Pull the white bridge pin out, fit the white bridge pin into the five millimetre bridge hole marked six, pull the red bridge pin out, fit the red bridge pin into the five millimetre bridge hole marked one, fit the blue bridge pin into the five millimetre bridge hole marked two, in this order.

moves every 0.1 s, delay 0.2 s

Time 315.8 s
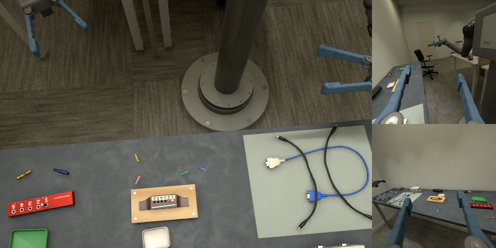C571 R417674364550507413413501450124e437712469 L582677344402507516518530594124e660716404

hold
R501501498
R503503494
R507507486499501499500
R512512477498502499500
R517518467496503498500
R522523458496504497500
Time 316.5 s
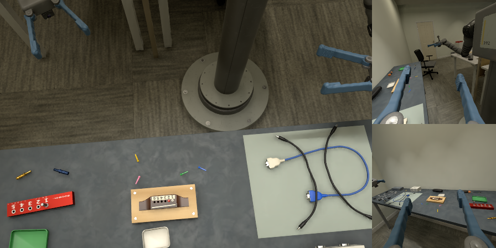C571 R418675362550507413413501450124e438712468 L582677344402507516518530594124e660716404

R525526452495505497500
R527528448495505497500e529527470
R527529447495505497500e531526467
R527529446495505497500e532524466
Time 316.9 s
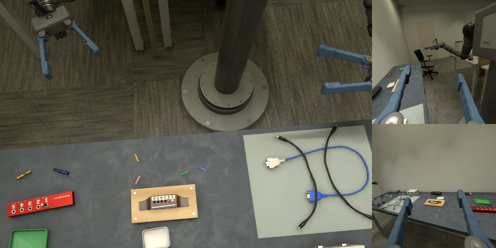C571 R425682349546501411411501454124e444720462 L582677344402507516518530594124e660716404

R527529446495505497500e533522466
R528529446495505497500e534519465
R528529446497505498500e533516466
R528530446499506499500
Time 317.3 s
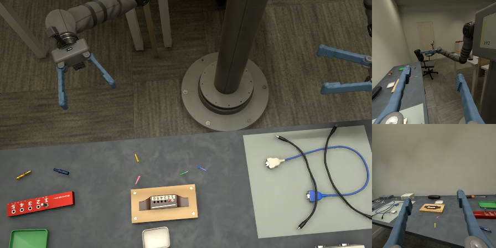C571 R435693328541493409409502459124e457730447 L582677344402507516518530594124e660716404

R528530446502506500500
R528530446506506501500
R528530445510506503500e513502468
R527531445514506504500e510499466
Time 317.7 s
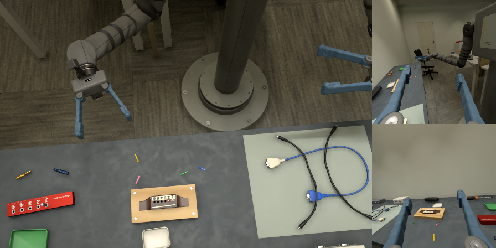C571 R443702311536490407407502464124e465733438 L582677344402507516518530594124e660716404

R527530445516506505500e508497463
R527531445517506505500e508495460
R527531445517507506500e511493457
R527531445517507506500e514490453
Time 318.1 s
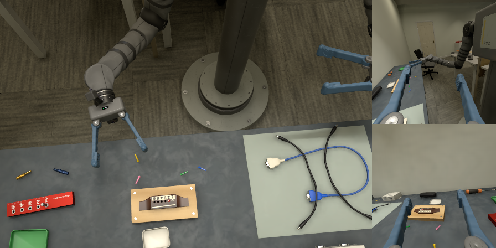C571 R453712292530504405405503470124e469733426 L582677344402507516518530594124e660716404

R527530445517507506500e518487450
R526530446517506505500e520484447
R524528451516506505500
R521524458514505504500e512481457
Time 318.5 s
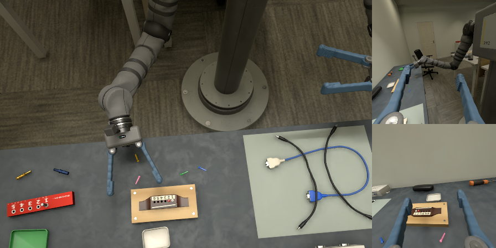C571 R462722273522524405403502478124e473730410 L582677344402507516518530594124e660716404

R516518468511504503500e495482470
R510513478508503502500e482484481
R504509488505502502500e480489491
Re487494496
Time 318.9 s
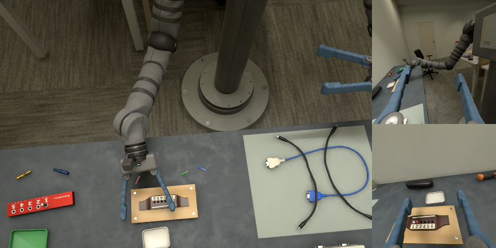C571 R470730257516540410401501483124e477724395 L582677344402507516518530594124e660716404

hold
R499501500
hold
hold
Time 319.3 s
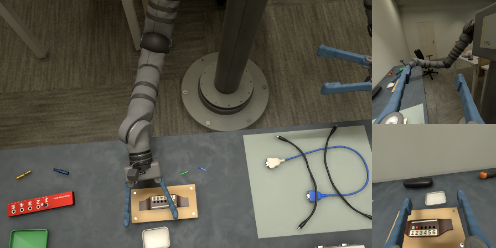C571 R471732254514544411401500485124e472721393 L582677344402507516518530594124e660716404

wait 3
R501503497500501500476
R501507494
R503514487
R504520483
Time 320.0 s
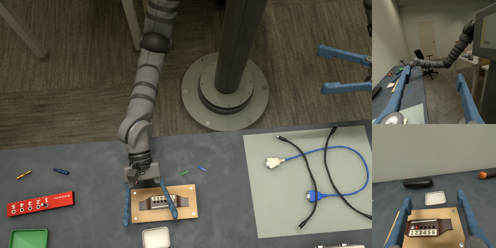C571 R471733254513544411401500485124e472721393 L582677344402507516517530594124e660716404

R504523480
R504525482
R502522487
R502520493
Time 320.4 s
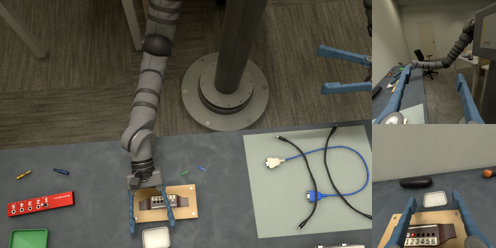C571 R472739248513544411401500485100e475719389 L582677344402507516517530594124e660716404

R501513496
R500509498
R500504499
hold
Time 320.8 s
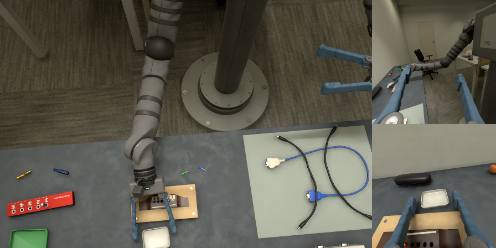C571 R473746245513544411401500486100e476717386 L582677344402507516518530594124e660716404

hold
R500501500500500500460
R500501500500500500460
R500501500500500500460
hold
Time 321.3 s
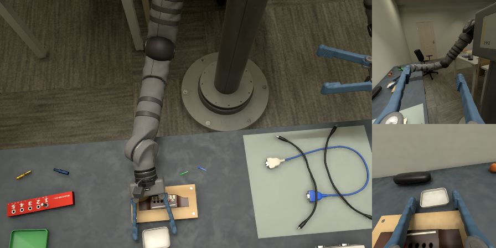C571 R473747244513544411401500486100e476717385 L582677344402507516517530594124e660716404

R500501500500500500460
R499501500500500500490
R499501500500500500490
R499501500500500500490
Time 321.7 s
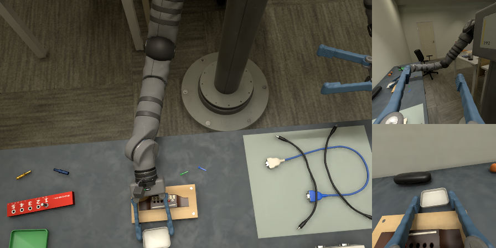C571 R473746245513544411401500486078e477717385 L582677344402507516517530594124e660716404

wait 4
R500496500
R500489500
R500477502497500500500
R499466504494500499500
R498459508488500498500
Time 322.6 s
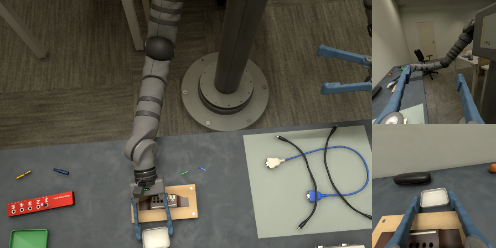C571 R473746245513544411401500486078e476717385 L582677344402507516518530594124e660716404

R498457511483500497500e499515522
R498464511483500497500e501515521
R499473509486500498500
R499484504491500499500
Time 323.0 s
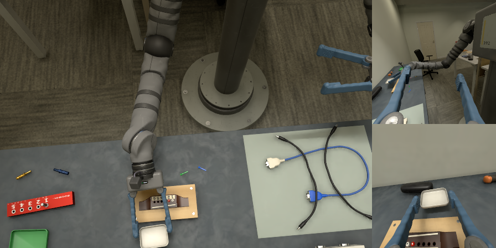C571 R472731247513531406401500486078e475721392 L582677344402507516517530594124e660716404

R500493502
hold
hold
hold
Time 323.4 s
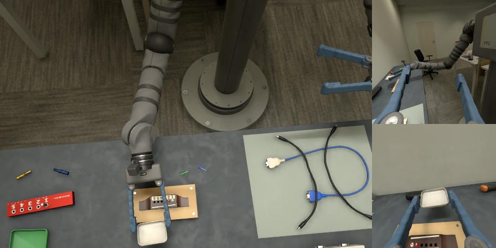C571 R472726249514521403401500486078e475723394 L582677344402507516517530594124e660716404

R500496500499497497500
R500491501497494494500
R499482503494489490500
R499474504492485486500
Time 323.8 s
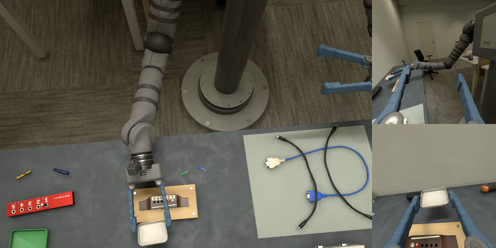C571 R472725249516520403401501484078e475723394 L582677344402507516517530594124e660716404

R497467505490482482500e473486493
R497464505489480480500e485485487
R498462506488482478500
R499462507488486475500
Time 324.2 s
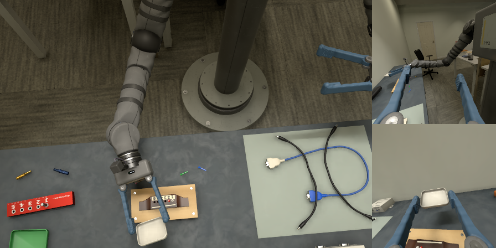C571 R472716251537505407408518464078e464718393 L582677344402507516517530594124e660716404

R502466508490492471500
R504470508492498467500
R507476508494503466500
R508481508495508465500
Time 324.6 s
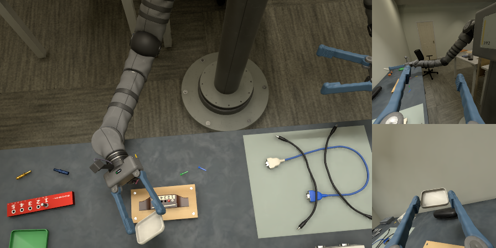C571 R472704253547483413421536450078e465716389 L582677344402507516517530594124e660716404

R509486508498513466500
R510492509501516467500
R510498510506514467500e565518522
R509503511510509468500e545515524
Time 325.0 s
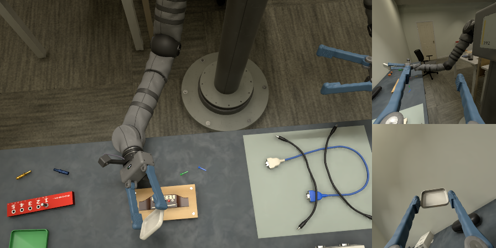C571 R475698256523462410439566456078e486724394 L582677344402507516518530594124e660716404

R506505510512504472500e510513525
R504504509511500478500e474511524
R504503507510497481500e438506522
R505503507509495482500e407493517
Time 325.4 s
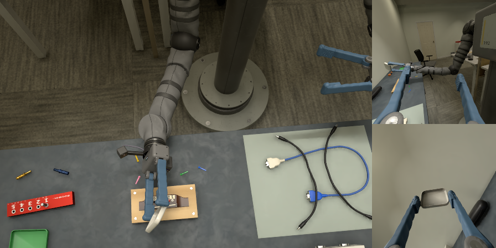C571 R478699259505468405460586469078e497728400 L582677344402507516518530594124e660716404

R506506508511494481500e392478511
R506510510513494479500e400468505
R505514510516494476500e423466501
R505516510519495471500e443469498
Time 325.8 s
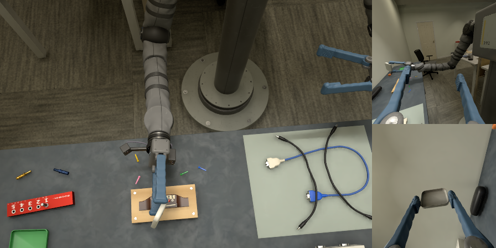C571 R479699261503477403482596477078e471728406 L582677344402507516517530594124e660716404

R505516509520496467500e459473496
R506516508522498464500e470477494
R507516506523499463500
R507516506524500463500
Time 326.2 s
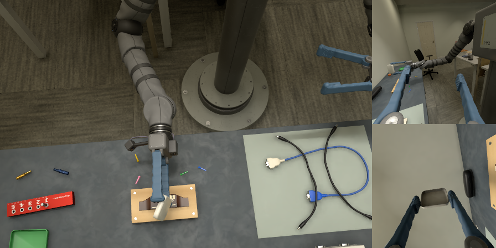C571 R481704265504497400518598497078e449718407 L582677344402507516517530594124e660716404

R506516506523501462500
R505515508523503462500
R506514510522505461500
R505513511521507462500
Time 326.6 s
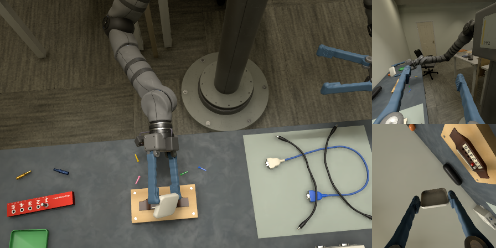C571 R483710267507521402559578521078e443712404 L582677344402507516518530594124e660716404

R505513512520509462500
R504512513519510463500
R504511512518509465500
R503509510514507472500
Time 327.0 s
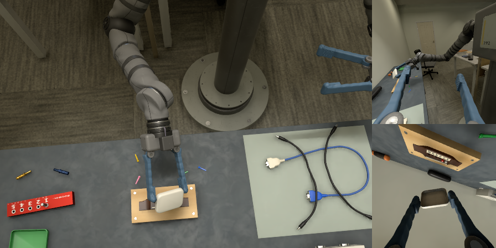C571 R485714270513539409589537528078e444712403 L582677344402507516517530594124e660716404

R502507506510505481500
R501504504505503490500
hold
R500501500501501499500
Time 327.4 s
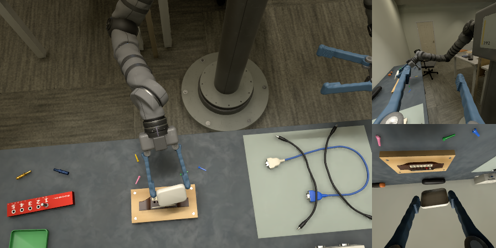C571 R486717274520548414597501523078e446714404 L582677344402507516517530594124e660716404

hold
hold
hold
R500503500
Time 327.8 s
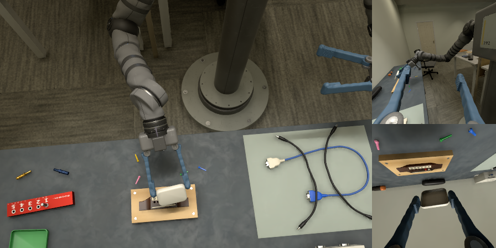C571 R486718274519548415597500522078e446714403 L582677344402507516517530594124e660716404

R500508500
R500516501
R500523501
R500527500
R500528500
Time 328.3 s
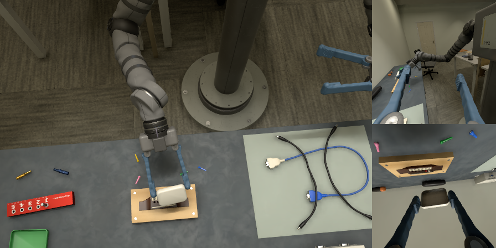C571 R486720274519549415597500522078e447715404 L582677344402507516517530594124e660716404

R500523500
R500517500
hold
hold
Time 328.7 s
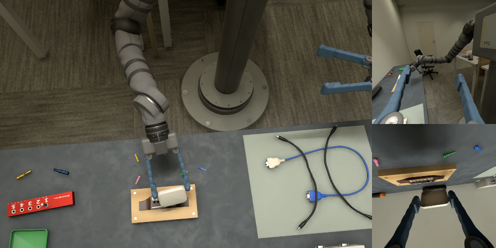C571 R486729274519549415597500522078e448717407 L582677344402507516517530594124e660716404

hold
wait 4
R500503500
R500506500
R500510500
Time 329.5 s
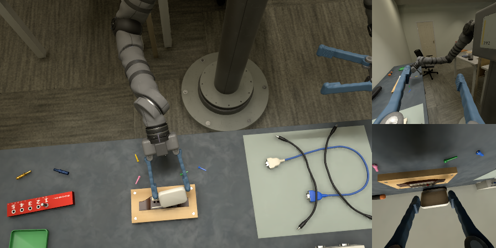C571 R486731274519548415597500522078e449718407 L582677344402507516517530594124e660716404

R500512499
R501511500
R501508501
R500505502
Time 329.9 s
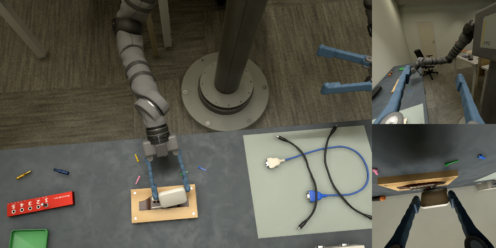C571 R486734274519548415597500522078e449718408 L582677344402507516517530594124e660716404

R499505503
R499506505
R498506507
R498507508
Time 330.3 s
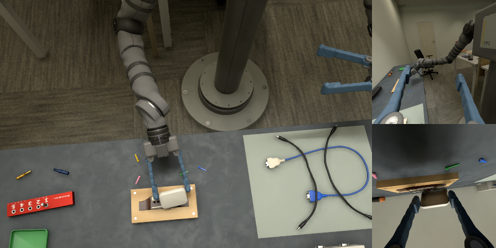C571 R486736274520547414597500522079e449719409 L582677344402507516517530594124e660716404

R498506507
R498505507
R498503507
R498502506
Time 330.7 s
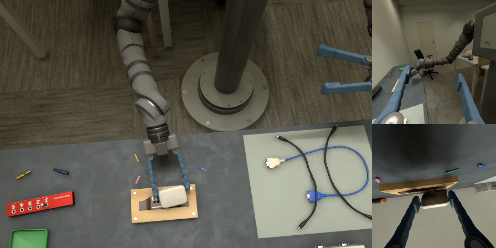C571 R486737276519548414597500522079e449719410 L582677344402507516517530594124e660716404

R498501505
hold
hold
R500497502504500501500
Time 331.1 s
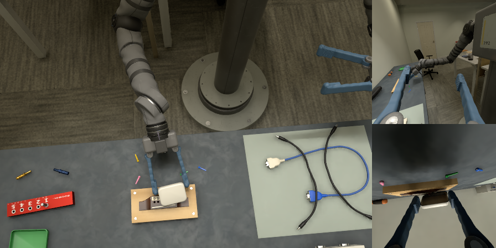C571 R485738278519548415597500522078e448719412 L582677344402507516517530594124e660716404

R500494502507500501500
R500491503509500502500
R499489503509500502500
hold
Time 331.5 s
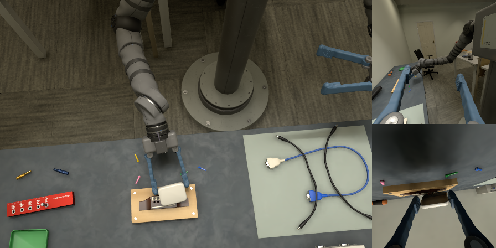C571 R485738278519552416597500522078e448719411 L582677344402507516517530594124e660716404

hold
R500499500
hold
hold
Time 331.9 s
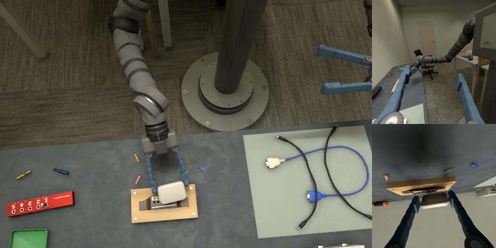C571 R485735278518558421597500522078e446716407 L582677344402507516518530594124e660716404

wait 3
R500500500
hold
hold
R501498499501500501500
R501497496502500501500
R502498492504500501500
R502502490505500501500
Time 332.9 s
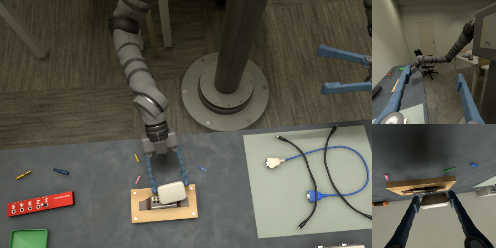C571 R485735278518559421597500522078e446716406 L582677344402507516517530594124e660716404

R502506493504500501500
R501510497
R501509500
R500507501
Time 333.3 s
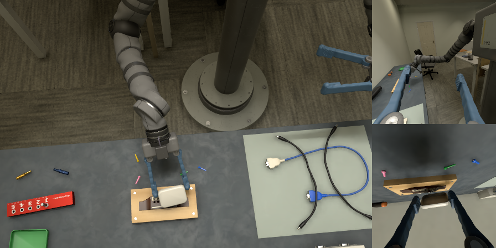C571 R485735275517563424597500522078e448714402 L582677344402507516518530594124e660716404

R499506503
R499506505
R498505506
R498504507
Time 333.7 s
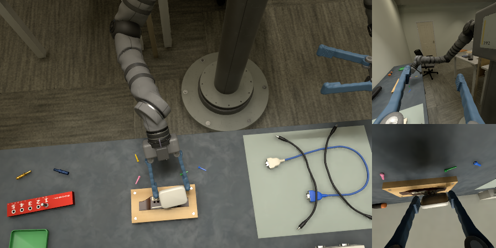C571 R486737275517562423598500522079e448715403 L582677344402507516517530594124e660716404

R498503507
R499502506
hold
hold
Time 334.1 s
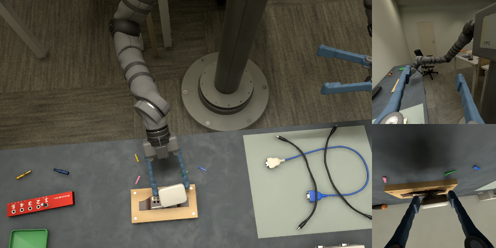C571 R485738277517563424597501522079e447715404 L582677344402507516517530594124e660716404

hold
R499500502
R499501503
hold
hold
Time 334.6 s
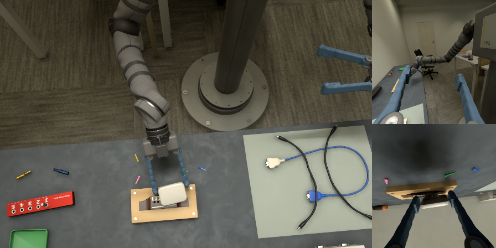C571 R485739278517563424597500522078e447715405 L582677344402507516517530594124e660716404

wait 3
R500501502
R500501500502500500500
R500501500504500501500
R500500501506500501500
R499500501
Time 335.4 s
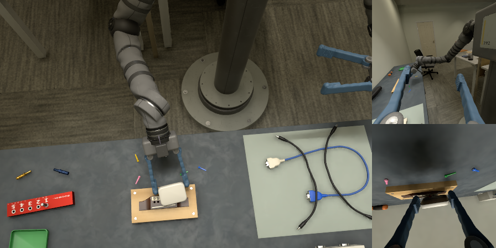C571 R485739278517563424597500522078e447715405 L582677344402507516518530594124e660716404

R499501503503500501500
hold
hold
hold
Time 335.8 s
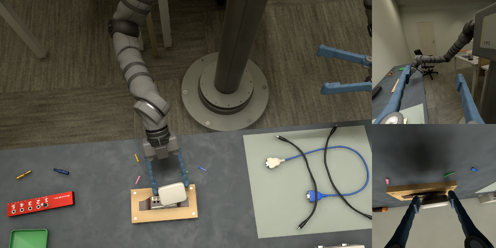C571 R485739278517566427597500522078e447714403 L582677344402507516517530594124e660716404

hold
R499497502502500501500
R499494503504500501500
R499491503506500502500
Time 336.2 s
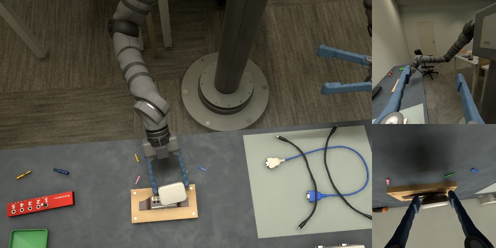C571 R485739279516567428597500522079e447714403 L582677344402507516517530594124e660716404

R499489504506500501500
R499490504503500501500
hold
hold
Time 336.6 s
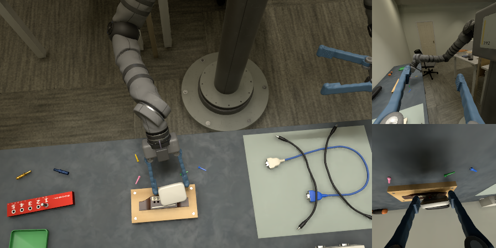C571 R485738278515572433597500523079e447712399 L582677344402507516517529594124e660716404

hold
R499490504503500501500
R499489503506500501500
R499489503505500501500
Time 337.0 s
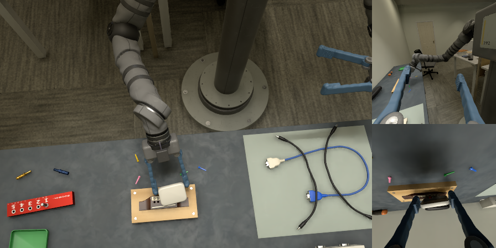C571 R485738278515574434597500523078e447711398 L582677344402507516518529594124e660716404

hold
hold
hold
R499490503503501501500
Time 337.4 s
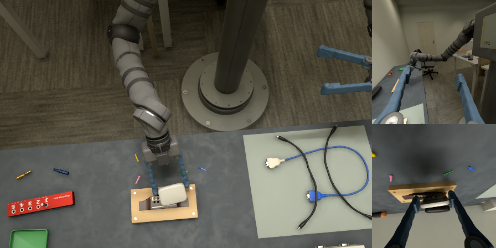C571 R485738278514578439597500523078e448709394 L582677344402507516518529594124e660716404

R500488502506500502500
hold
R499489502502500501500
R499492503
R499492503
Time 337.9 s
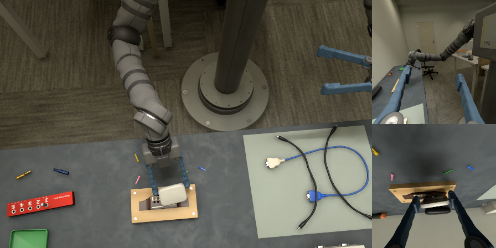C571 R485737278513582444597500523078e449707390 L582677344402507516518529594124e660716404

hold
hold
R499494501503500501500
R500495500508500502500
R500496499511500503500
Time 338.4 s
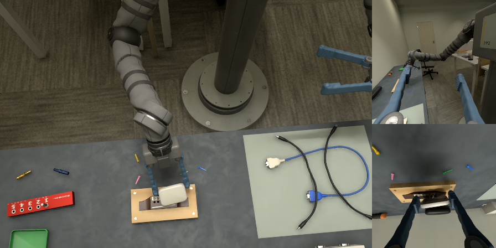C571 R485736278513582445597500523078e449707389 L582677344402507516517529594124e660716404

R500498498511500503500
R500498499509500503500
R499497500
R499496502
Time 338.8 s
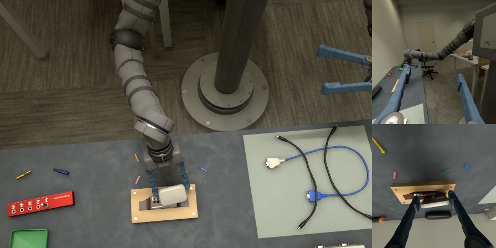C571 R485735277511589455597500523079e452703383 L582677344402507516518530594124e660716404

R499494502
R499493502
R499491502
hold
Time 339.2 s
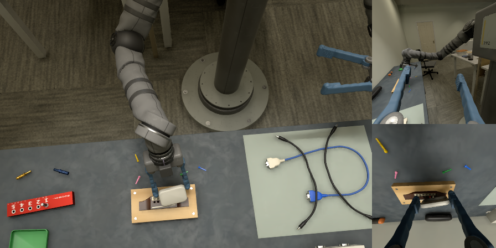C571 R485735277509590458597501523078e454701380 L582677344402507516517530594124e660716404

hold
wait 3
R499491502
R499489502
hold
